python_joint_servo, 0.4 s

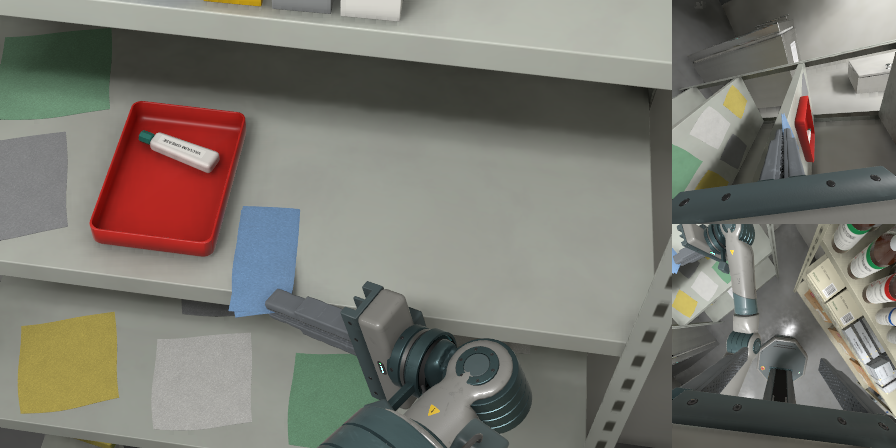R joints 115 12 -85 109 -64 91 -82, 440 42 271, 0 0 -100, 0 -100 0, 128. L joints 44 -9 12 62 -89 -105 170, 653 443 12, -29 90 -32, -10 31 95, 2. Torso joints 793. Camera 305 -107 997, 37 49 -79, 80 -59 1
right.servo_j([2.007, 0.204, -1.489, 1.898, -1.113, 1.590, -1.424])
right.gripper.move(0.128)
left.servo_j([0.775, -0.154, 0.213, 1.075, -1.552, -1.827, 2.974])
left.gripper.move(0.002)
torso.move(0.793)

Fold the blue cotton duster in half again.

right.servo_j([2.009, 0.204, -1.488, 1.900, -1.112, 1.590, -1.422])
left.servo_j([0.557, -0.153, 0.118, 1.451, -1.471, -1.586, 2.718])
left.gripper.move(0.000)
